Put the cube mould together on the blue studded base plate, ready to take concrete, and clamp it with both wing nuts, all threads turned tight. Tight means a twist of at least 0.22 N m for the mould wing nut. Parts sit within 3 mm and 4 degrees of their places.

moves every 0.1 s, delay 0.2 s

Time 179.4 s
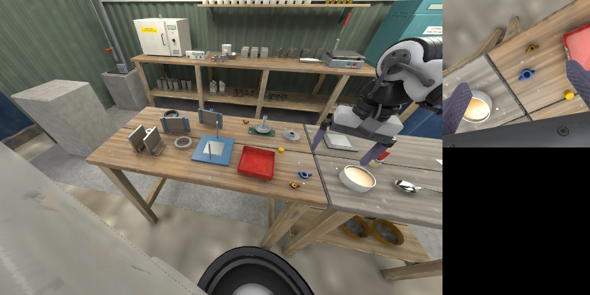C544 R579574321501600500411501546110e588541234

hold
B504501504
B515504514
B530509528
B544514540
B552517548
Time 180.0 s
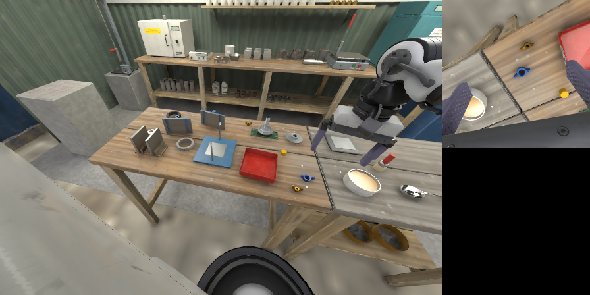C544 R579574321501600500411500546110e588541232

B555518551
B553517550
B546515544
B536511534
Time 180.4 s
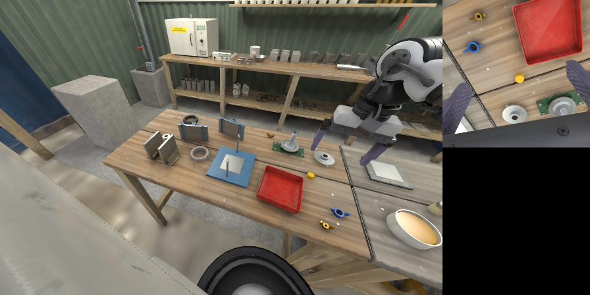C544 R579574321501600500411501546110e588541234

B522506521
hold
hold
R495501507500506500460 B500500500
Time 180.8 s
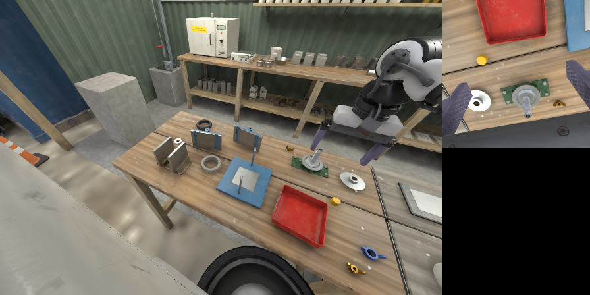C545 R579574320501600499411501546110e588540233

R490506520500512500460
R487509528500516500460
R486508528500518500500e501499528
R486507527500518500460e503506531
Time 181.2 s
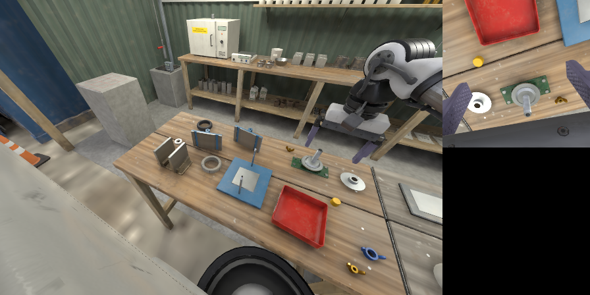C545 R575576327501600499419501559108e588538239

R485509530500518500469e501504530
R486510530500519500500e497497528
R485508529501519500500e498502529
R485508528501518500500e500510531
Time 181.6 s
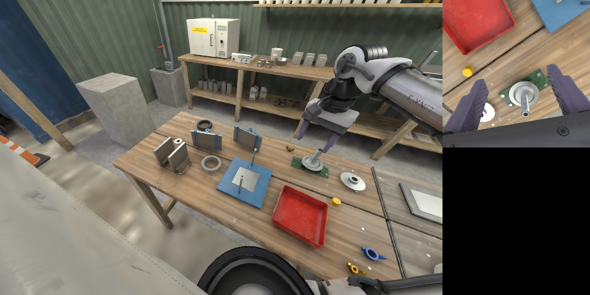C544 R570579338500600499436501577063e588539250

R486509529500518500500
R486509530500518500500
R485508529501518500500
R485508529501518500500e492503528
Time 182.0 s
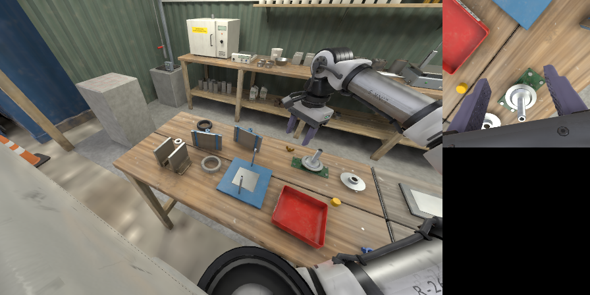C544 R564583351500600499459501591062e587541263

R486508529500519500500e494512531
R486509529500519500500e493511531
R486509529500518500500
R486508529501518500500
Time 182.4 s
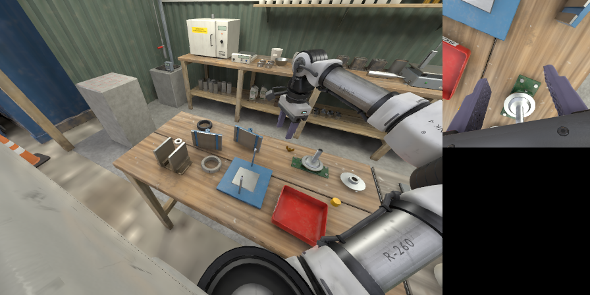C544 R557586364500600499486501599062e583543277

R486509529501518500500
R485509529500518500500
R485509529500518500500
R485508529500519499500
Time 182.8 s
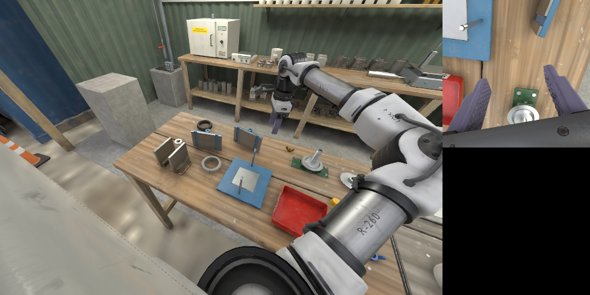C544 R551590376500600500514500599062e578544289

R486508529501519499500
R486508529501518500500
R486509529500518500500
R486510529500518500500
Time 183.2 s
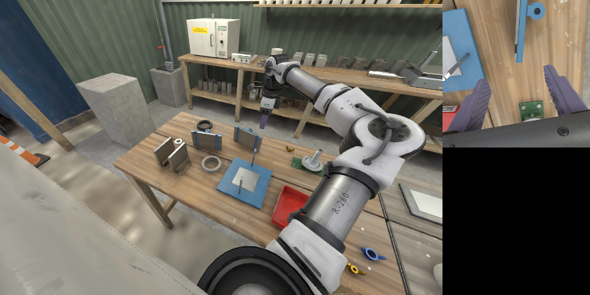C544 R545594389500600500541500591062e570546301

R486511527501517499500
R491515518501511499500
R496517508501505500500
R500511502
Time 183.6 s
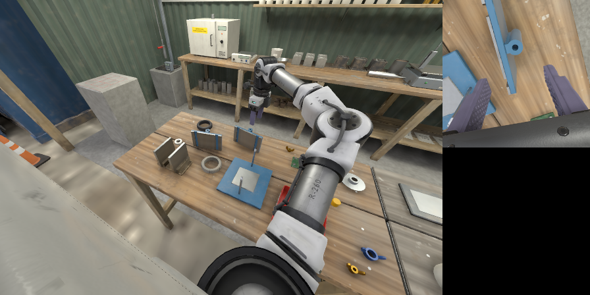C544 R539598401500600500562500578062e560549312

hold
R500500500
hold
R499502500
R496509499499499500500
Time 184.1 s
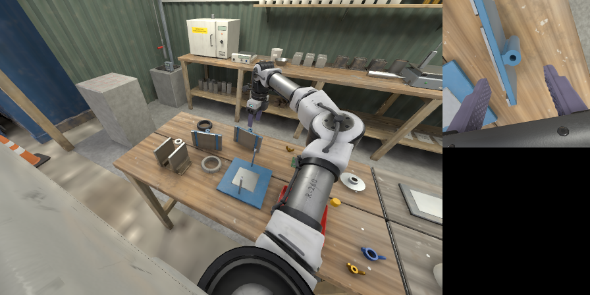C544 R539602402500600501564499577062e560552313

R492518499499498500500
R490524499
R492526499500498500500
R495526499
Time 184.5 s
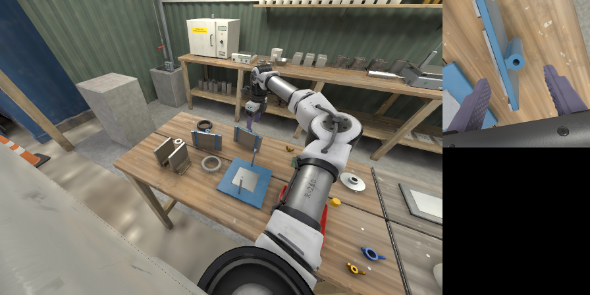C544 R537606402500600500563500578062e560553314

R498525500
R500522500
R500518499
R500509500
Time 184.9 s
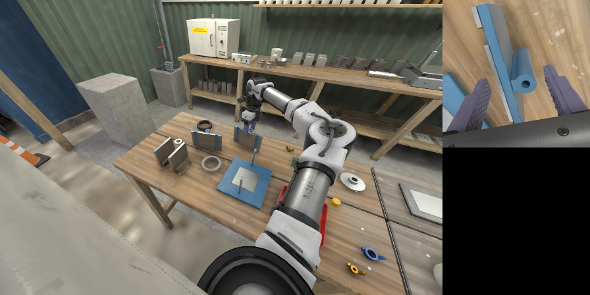C544 R534617401500600500562500579062e561558315

R500503500
hold
R500500500500500500460
R500500500500500500460
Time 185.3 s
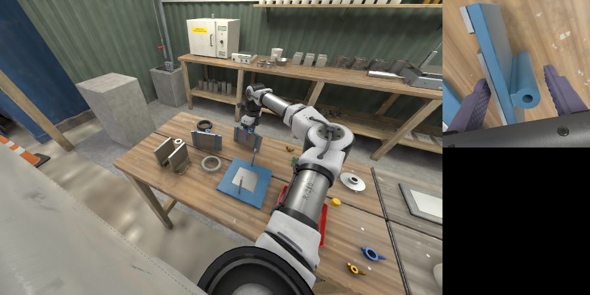C544 R535622401500600500562500579062e561560315

R500500500500500500460
hold
R500500500500500500460
R500500500500500500460
R499500499500500500490
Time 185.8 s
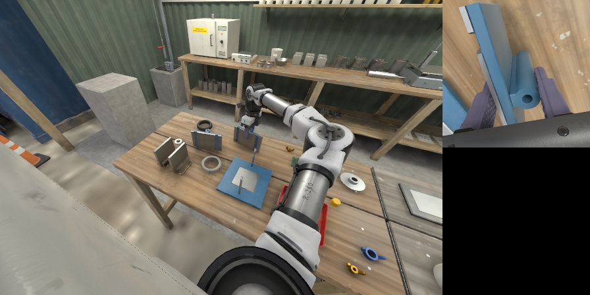C544 R535622401500600500562500579040e561560315

R499500499499500501490
R499500499499500501490
R499500499
hold
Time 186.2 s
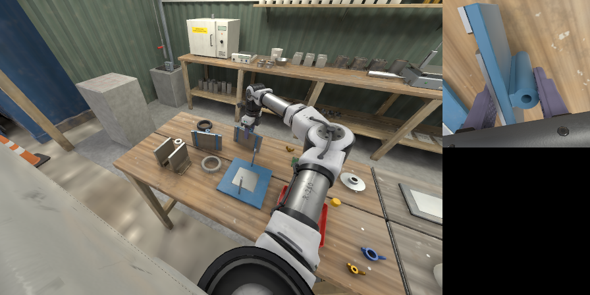C544 R535622401500600500562500579040e561560315

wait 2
R499488499
R500475500
R500458501
R500442500501500500500
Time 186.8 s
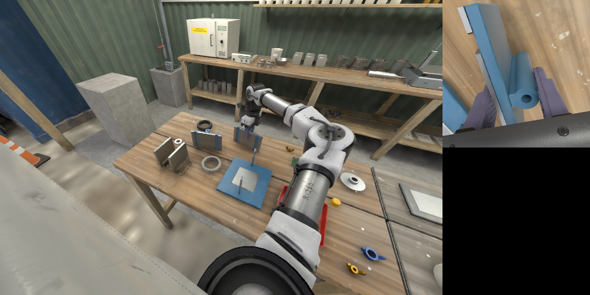C544 R534622401500600500562500579040e562560314

R500440500
R501445500
R500450498
R499451493
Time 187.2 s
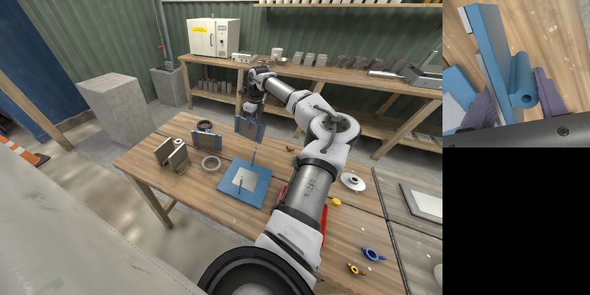C544 R535601401500600500562500579040e558550314

R497458479500498500500
R497468465500496500500
R496481453499495501500e529489467
R495488448499495501500e533498465
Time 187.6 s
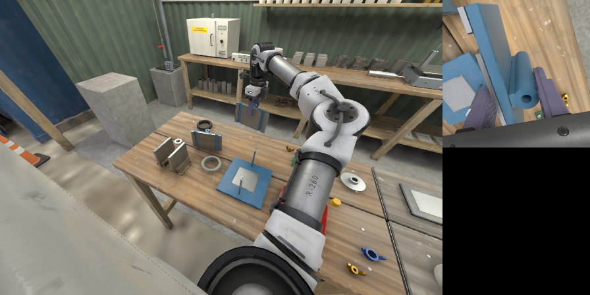C544 R534586397500600500561500579040e558544311

R494493445499495501500e532499463
R495493445500494501500e527495462
R495493447500494501500e523494462
R495493452499495500500e518495466
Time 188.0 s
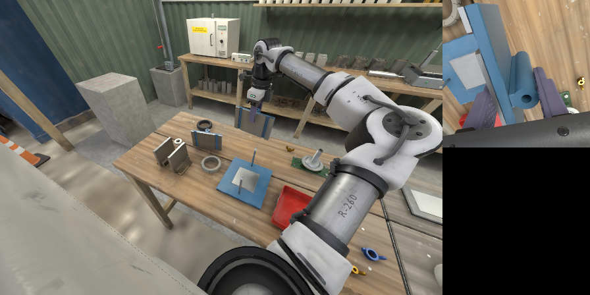C544 R532582377500600500555500584040e571541296

R496494464499497500500e511496476
R497495478499498501500e507498485
R498494488e505503493
R499495493e504507499
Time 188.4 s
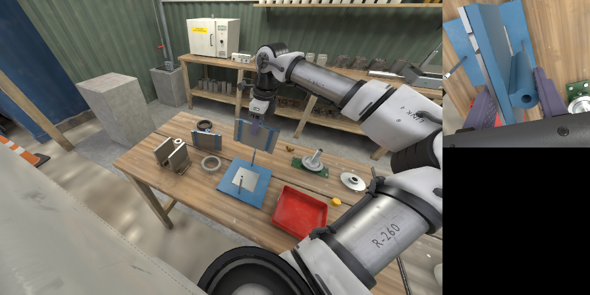C544 R530582356500600500548500588040e580539281

R499494496500499500500e504509502
R499494497e503508503
Re501504502
hold
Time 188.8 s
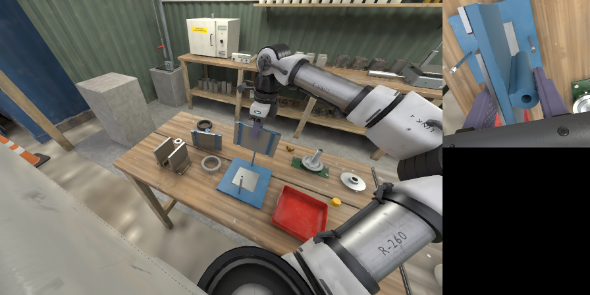C544 R530582354500600500547500588040e581542281

hold
hold
R500494499499500501500
R502496503
R507501509499499500500
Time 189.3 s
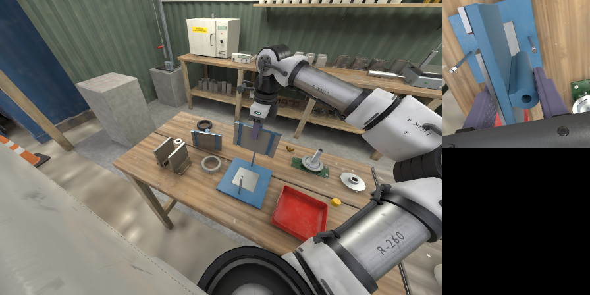C544 R530582354500600500547500588040e582543281

R508504512500498500500
R506506509
R503505503
R501504499
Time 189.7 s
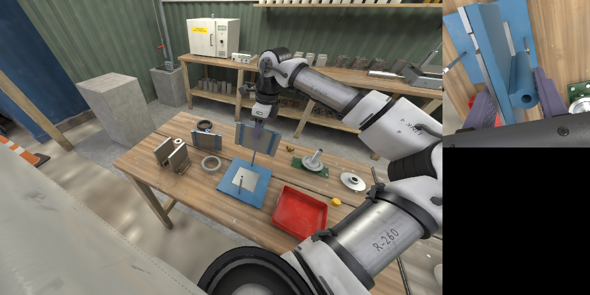C544 R533585358499600500545501589040e582546283

R500503499
R500503499
R499500499
hold
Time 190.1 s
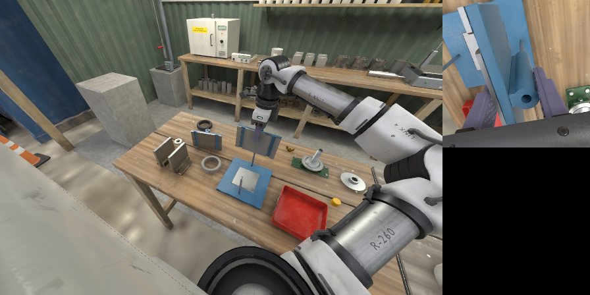C544 R533590358499600500545501589040e583548283

hold
hold
R500494499
hold
R500493498
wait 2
